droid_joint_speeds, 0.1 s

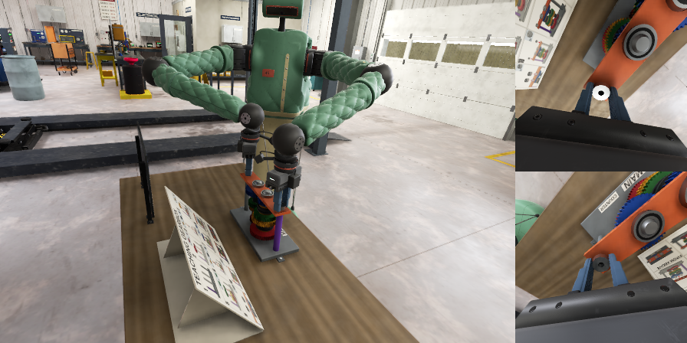R joints 86 28 -99 96 -96 80 -28, 787 -18 948, 0 0 -100, 99 12 0, 29. L joints 91 21 -108 63 -82 74 -83, 996 122 947, 1 0 -100, -84 55 0, 28. Torso joints 750. Base. Camera 1712 137 1395, -89 -12 -43, -16 99 6

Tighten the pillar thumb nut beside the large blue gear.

[0.00, 0.00, 0.00, 0.00, 0.00, 0.00, 0.00, 0.63, 0.00, 0.00, 0.00, 0.00, 0.00, 0.00, 0.00, 0.63, 0.000, 0.000, 0.000, 0.00]
